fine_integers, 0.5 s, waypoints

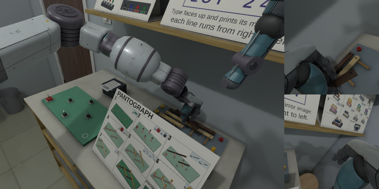R 591 -99 522, 0 -1 -100, 87 -50 0, 119, tips 21 -14 152, 30 130 154, 6 130 155. L 840 174 98, 0 1 -100, -100 4 0, 16, tips 22 -40 153, 34 -76 154, 9 -76 154. Base. Camera 334 -136 609, 48 66 -58, 83 -56 6
59068,-9877,52205,27173,15690,-81,11900,2130,-1358,15191,2992,12958,15360,577,13027,15451,83971,17364,9825,-21677,22659,42,1562,2154,-3989,15277,3396,-7568,15413,852,-7614,15389,0,0,0

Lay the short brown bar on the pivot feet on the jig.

59031,-9881,52164,27166,15680,-99,11900,2124,-1353,15192,2996,12954,15362,572,13023,15453,76805,31053,11254,-14594,27953,59,71,2231,-4949,15096,3328,-7105,15268,826,-7237,15241,1,-9,0
